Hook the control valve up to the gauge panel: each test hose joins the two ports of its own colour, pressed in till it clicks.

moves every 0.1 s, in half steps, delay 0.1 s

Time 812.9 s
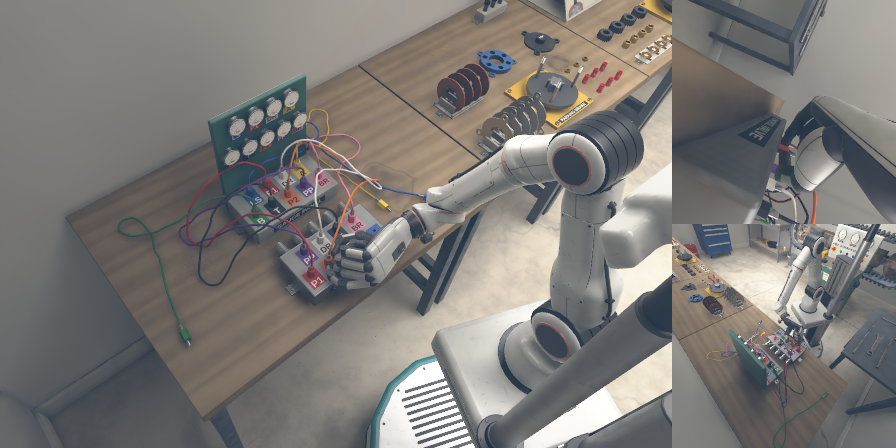C555 R505750397406530517484504401002t520550655i525582659m509564589r486562579l469559572e599636376

R554448478489508486500t501496500i499505499m500499504r500499502l500499502
R552444474483510477500t502491500i499510499m500498509r500497508l502496504
R548442475479512471500t502488502i499512499m500497511r500498505l501499506
R546444487476514465500t502493500m500499510r500496506l501499504
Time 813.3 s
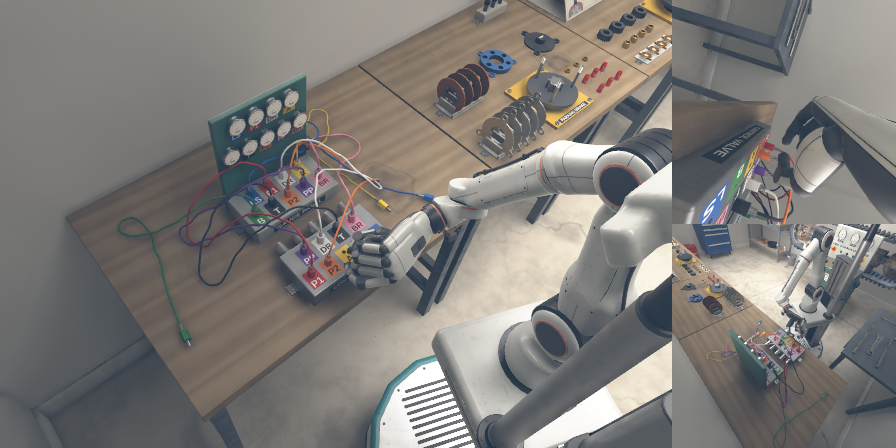C555 R516741393411541519479499402009t522545654i525587657m509562594r486560583l469557574e611630359

R547450508471516461500m500501507r500497505l501499507
R544462541468518456500m500501504r500498505
R540478572467520455500l500499505
R536492591467520455500r500500502l500500502
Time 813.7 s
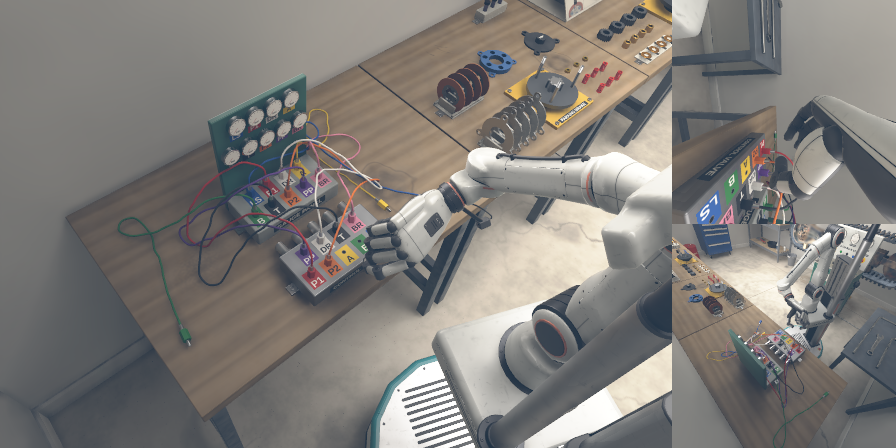C555 R527732394429568518465487407020t523538654i524596657m509562604r486556590l470555582e620629342

R536498603468520452500r500501502
R535500605468520452500m500500501r500501502
R535500608468522452500
R531506606469522454500
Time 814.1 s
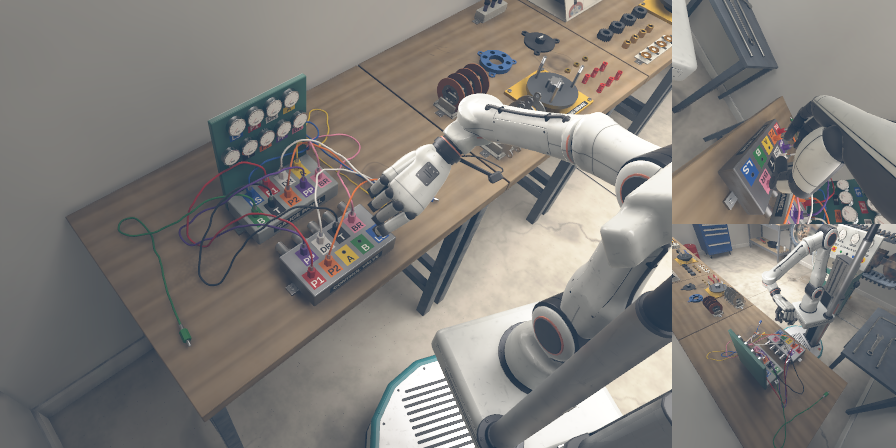C555 R536732414458591506446481418020t524538654i524596657m509562605r486557593l470555584e613630358

R521514602471520454500
R509526593471520454500
R494540581473518458500
R484552572475518459500
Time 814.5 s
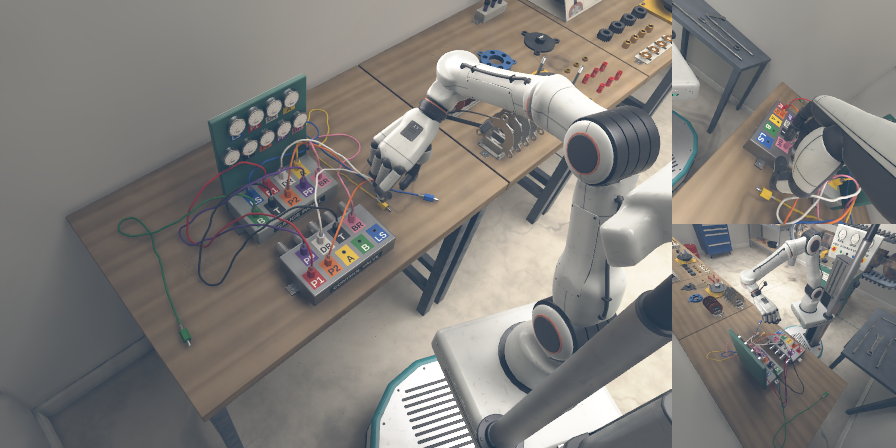C555 R542736435491599487429484432020t524538654i524596657m509562606r486557593l470555584e604638382

R475562563476518461500
R472566553478516464500
R477564543482512471500
R483556529487510480500
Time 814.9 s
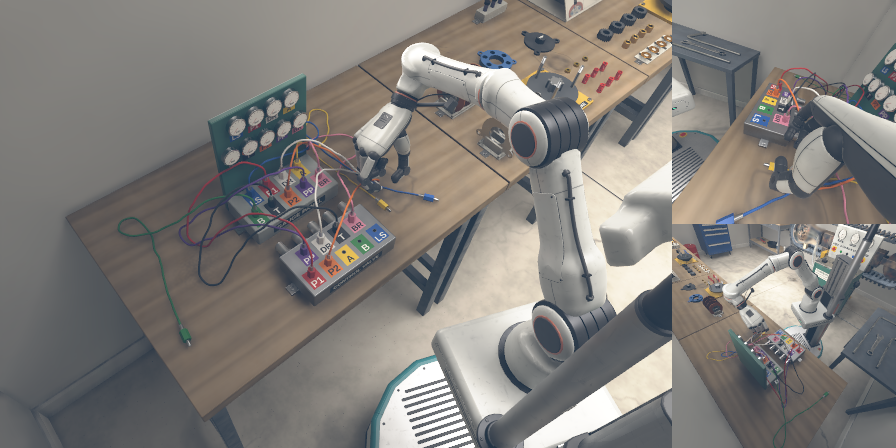C555 R539748448516593466417494444020t524538654i524596657m509562606r486557593l470555584e593656405

R491540515495506489500
R498524504500502496500
hold
R502504499
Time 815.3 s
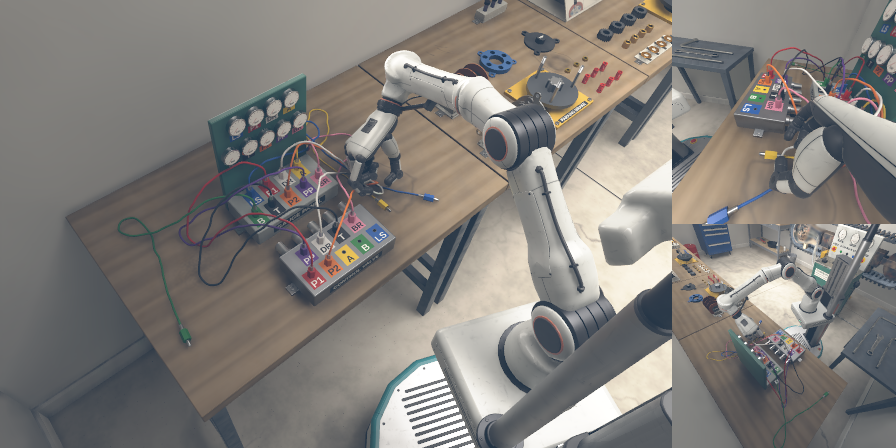C555 R537757452524588459415500448020t524538654i524596657m509562606r486557594l470555584e588666412

Ri499499499
hold
Rr499500501
R501500497t501502500i500498500
R505514492t501505500i501495500
R510530486
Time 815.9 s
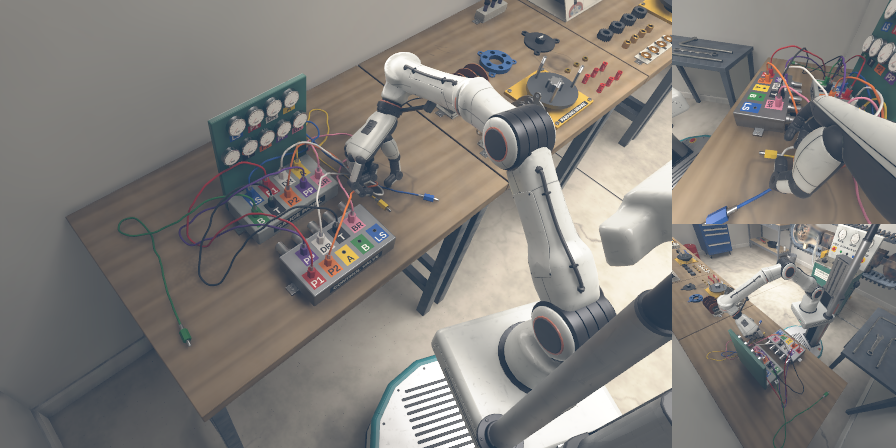C555 R537757452524588460415500448019t524538654i524595656m509562606r485557594l470555584e588666412

R513538483500500500500i500495500r501500500
R513536483t500502500i500495500
R511528484
R508516490t500502500i501495500
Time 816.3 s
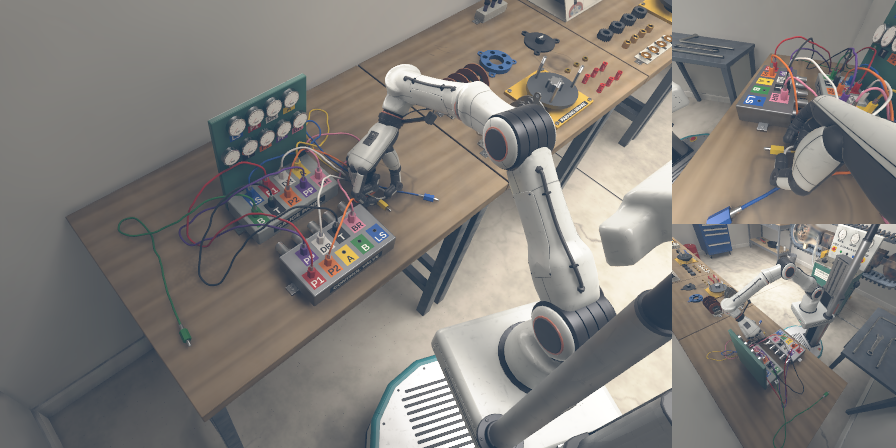C555 R539764450524588460415500448012t525543655i525589656m509562606r486557594l470555584e588666412

R504506495t500503500i501495500
R502504496i500499500
Rt500498501i500499500
Rt500502499i501495498m500500498r500500498l501500499
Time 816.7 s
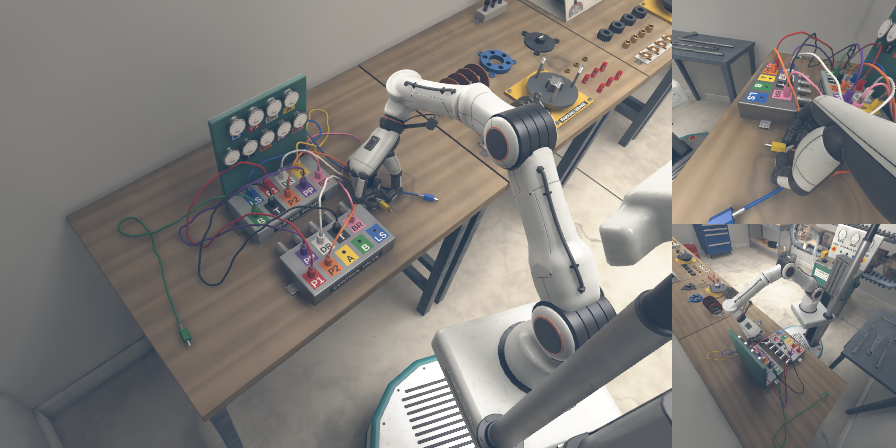C555 R540767448524588460415500448007t525545654i526585657m509562606r486557594l470555584e589665412

Rm500500497r500500497l501500498
Rt500503499m500500497r499501497
Rt500503500m500500498r499501497l500501498
Rt500503500
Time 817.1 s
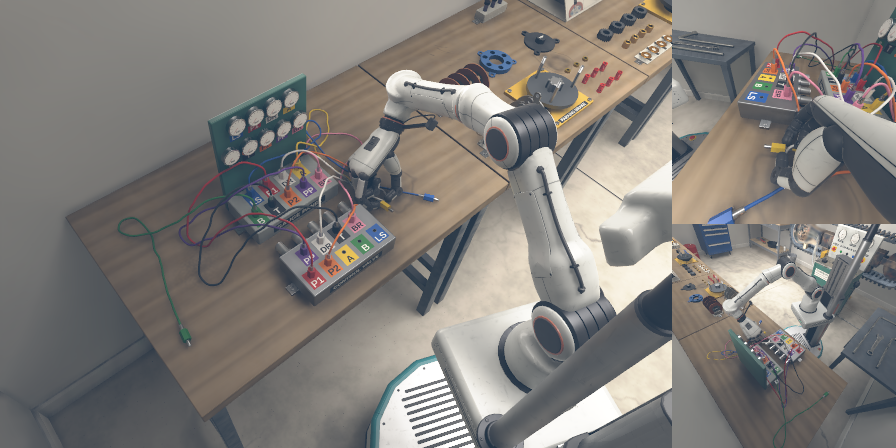C555 R540767448524589460415500448006t525545653i526583656m509562603r486557592l470555583e589665412

Rt500503500i500497499m500500499r500500499
Rt500503500i500497499
Rt500503500i500497499
Rt500503500i500497499
hold
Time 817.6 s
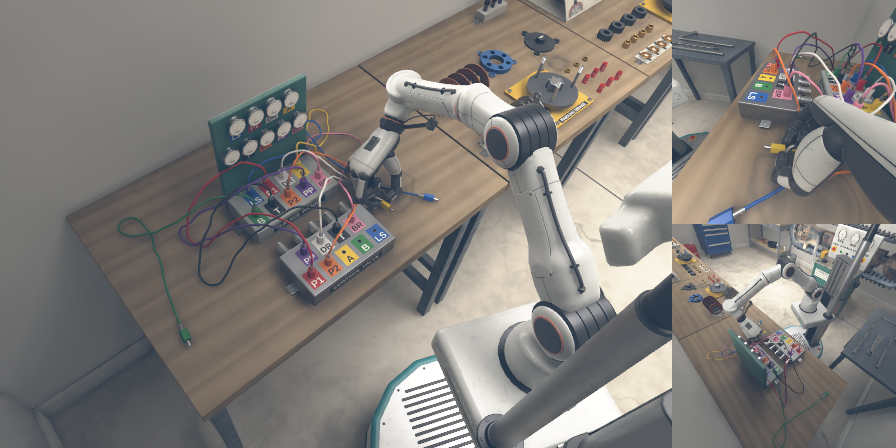C555 R540767448524589460415500448004t525546653i526582656m509562601r486558590l470556581e589665412

Rt500501500i500500499
Rt499495501i499507500m500500502r500500502l500499502
Rt499491502i498512500m500500503r500500503l500500502
R502500499t499491501i498512501m499500503r500500503l500500502
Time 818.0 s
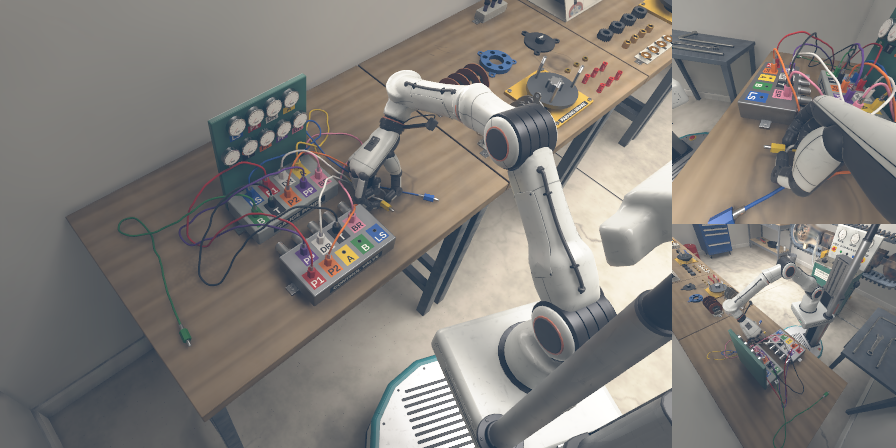C555 R540767448524588460415500448008t525545653i525586656m509562603r486558592l469556583e589665412

R499494503t499491502i499509501m499500503r500499502l501500502
R497486507t499494501i499506501r500499502
R493470511t500498500
R491458515t500501500
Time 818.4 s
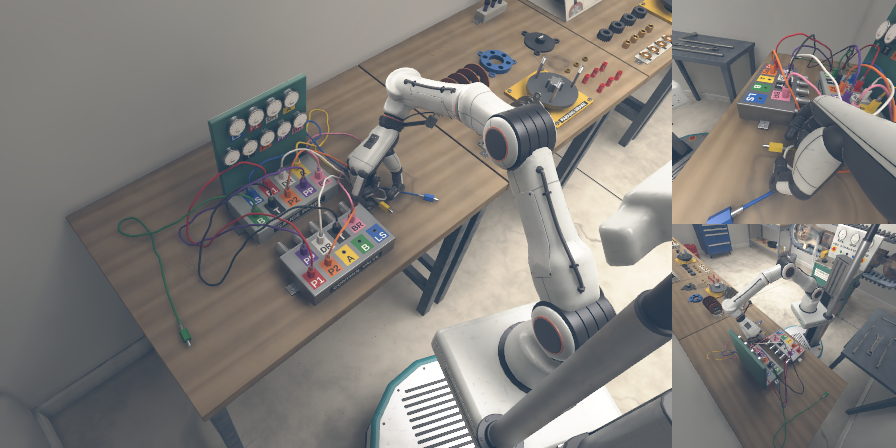C555 R539765449524588460415500448023t524536655i524598657m508562606r486557595l470556585e588666412

R492462514i500499500
R495472510t500502500i500497500m500500499r500501499
R499486506500500500500
hold
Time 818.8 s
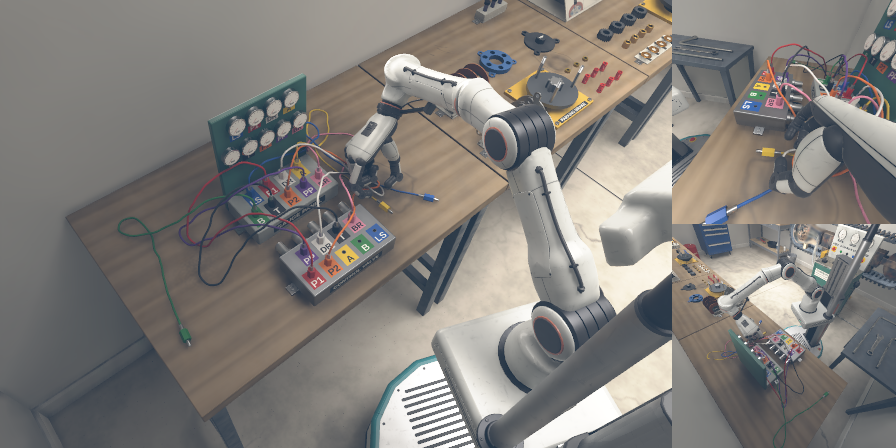C555 R537758452524588460415500448021t524537655i524597657m508562606r486557595l470556585e588666412

R502498499
Ri500499499
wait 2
R505500492501502502500t501504500i501495500
R509502485
R517504478503504501500
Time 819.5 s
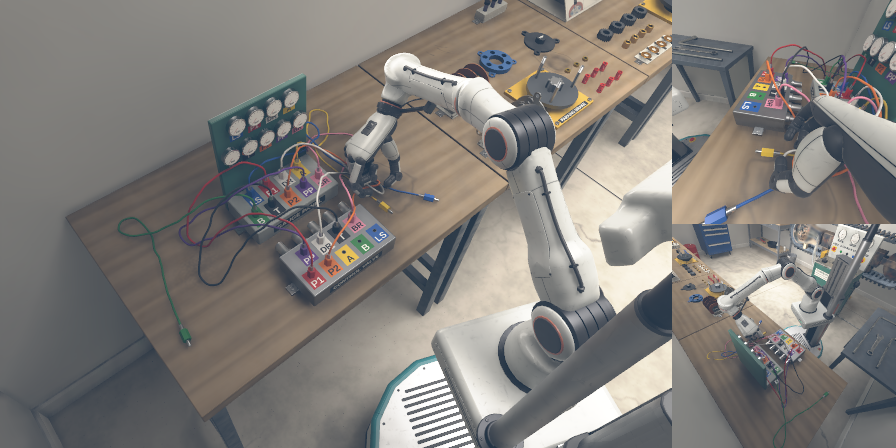C555 R537758452524589460415500448018t524539655i524594656m508561605r486557594l470556585e588665412

R520508471504506502500t500504498i500495498m500500499r500500498l500500499
R517516475504506502500t500499500i500499500m500500501r500499500l500499500
R513526483t500500499i500497499m500501500r500500499
R507528493t500506498i501491497m500501497r500501497l501500497
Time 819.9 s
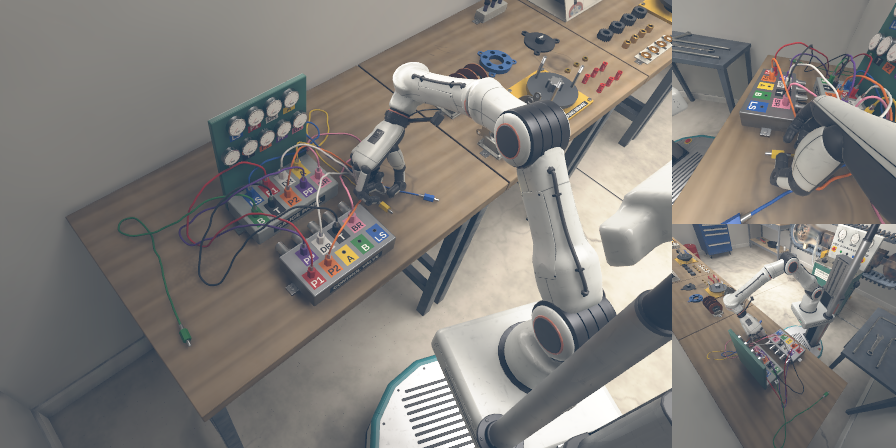C555 R540761447521590461413500451011t525543654i525589656m508561604r486557593l470556584e591660408

R503526498t500501501i500501501m500501501r500500501l501500500
R501522497r500500502l500500501
R501516497i499507502
Rt500498500i499505501m500500502
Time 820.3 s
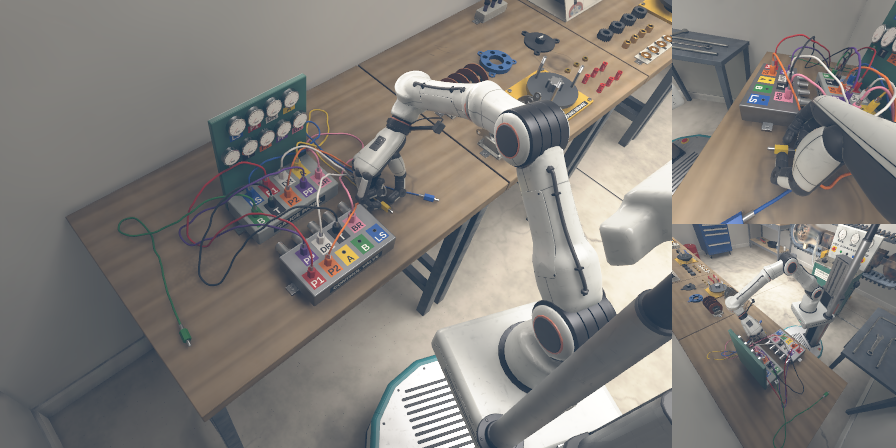C555 R541766447520590461412499452010t525544654i525588656m509562605r486557594l470555584e591661409

hold
hold
hold
Rt500504500i500498500m500500499
Rt500506500i501495500
